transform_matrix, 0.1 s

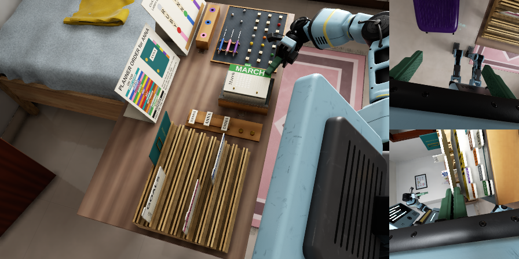R 378 -540 105, 40 91 -12, 0 -13 -99, 2. L 370 225 389, 0 0 -100, 0 -100 0, 110. Base. Camera 356 151 1036, 20 -40 -89, -95 -29 -9
right matrix: 0.918 -0.001 0.396 0.378 -0.393 -0.134 0.910 -0.540 0.052 -0.991 -0.123 0.105; gripper: 0.002
left matrix: 1.000 0.002 0.001 0.370 0.002 -1.000 -0.001 0.225 0.001 0.001 -1.000 0.389; gripper: 0.110
base: 0.000 0.000 0.000

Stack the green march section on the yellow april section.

right matrix: 0.918 0.000 0.397 0.378 -0.393 -0.133 0.910 -0.540 0.052 -0.991 -0.122 0.103; gripper: 0.000
